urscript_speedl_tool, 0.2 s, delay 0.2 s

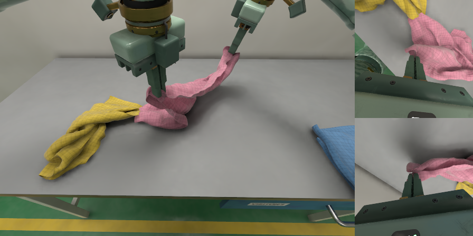R 168 182 446, -16 97 17, -45 9 -89, 2. L -39 187 249, 1 100 8, 67 -7 74, 2. Base. Head 0 48. Camera 487, 0 74 67, 100 0 0

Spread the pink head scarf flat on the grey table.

speedl(in_tool([0.000, 0.000, 0.000, 0.01, -0.01, 0.02]), a=5) # right
rq_move(254) # right
speedl(in_tool([0.000, -0.002, -0.002, 0.00, -0.01, 0.01]), a=5) # left
rq_move(255) # left
set_base([0.000, 0.000, 0.00])
set_head([0.00, 0.00])
